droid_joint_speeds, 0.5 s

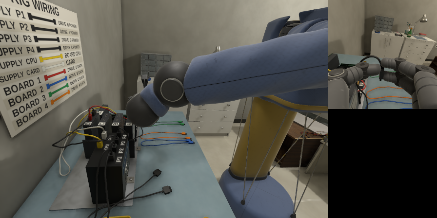R joints 91 19 106 89 28 69 38, 234 -906 1024, -96 4 -26, 2 100 8, 0, tips 0 -14 159, 15 6 161, -15 11 160. Torso joints 685. Base. Camera 787 -902 1231, -91 9 -41, 7 100 7

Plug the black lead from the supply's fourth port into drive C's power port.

[-0.01, 0.01, -0.01, 0.01, 0.01, -0.03, -0.04, 1.00, 0.000, 0.000, 0.000, 0.000, 0.000, 0.000, 0.000, 0.000, 0.000, 0.000, 0.000, 0.000, 0.000]
